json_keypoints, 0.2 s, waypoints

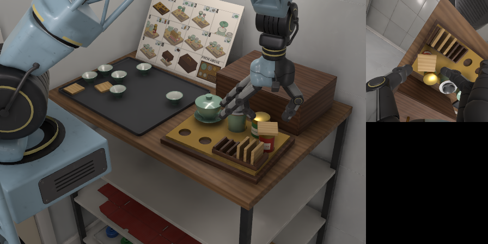R 687 -113 142, 0 0 -100, -64 77 0, 68, tips 0 -48 173, 30 123 158, 0 44 174, -30 123 158. Base. Camera -198 -745 838, 56 62 -56, 73 -68 -3
{"arm": {"points": [686.6, -113.0, 262.1, 715.1, -146.7, 142.2, 659.0, -79.0, 142.0], "thumb": [0.0, -47.6, 172.9], "index": [30.3, 123.2, 158.2], "middle": [0.0, 43.6, 173.7], "ring": [-30.3, 123.4, 158.0]}, "base": [0.0, 0.0, 0.000]}

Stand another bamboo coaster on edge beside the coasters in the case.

{"arm": {"points": [686.9, -113.2, 261.0, 714.0, -145.7, 140.8, 659.6, -79.8, 141.2], "thumb": [0.0, -44.7, 171.1], "index": [30.3, 124.2, 156.8], "middle": [0.0, 43.7, 174.1], "ring": [-30.3, 123.6, 157.8]}, "base": [0.7, 0.0, 0.000]}
